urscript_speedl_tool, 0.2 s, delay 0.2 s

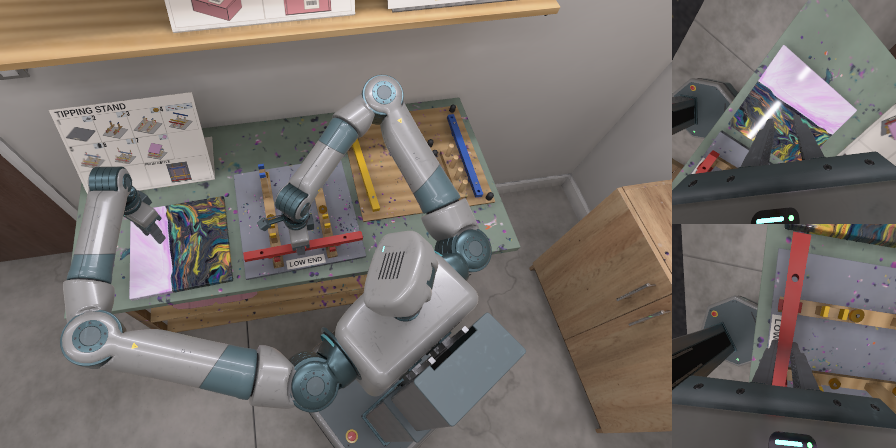R -90 1135 516, 0 100 -1, -21 1 98, 23. L -487 1044 509, 0 100 0, -86 0 52, 36. Base. Camera 1228, 1 89 46, 100 -1 0

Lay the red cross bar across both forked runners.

speedl(in_tool([0.001, 0.002, 0.002, 0.00, 0.00, 0.00]), a=5) # right
rq_move(254) # right
speedl(in_tool([0.000, 0.000, 0.000, 0.00, 0.00, 0.00]), a=5) # left
rq_move(182) # left
set_base([0.000, 0.000, 0.00])
